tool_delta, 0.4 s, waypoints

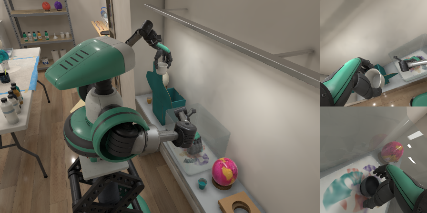R 210 886 926, -1 100 -6, 67 -4 -74, 86, tips 15 -4 124, 21 98 126, 4 97 125, -13 97 122, -28 95 106. L 20 452 1086, -7 99 -7, -86 -10 -50, 53, tips 15 -13 124, 21 -80 125, 4 -82 125, -12 -78 121, -28 -78 110. Base. Camera 936, 1 55 84, 100 -2 0

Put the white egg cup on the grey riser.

R472539343521506504499t500501500i500500500m500500500r500500500l500500500 L504498505500500499485t500489499i500504500m500505499r501502500l500499500 B500500500
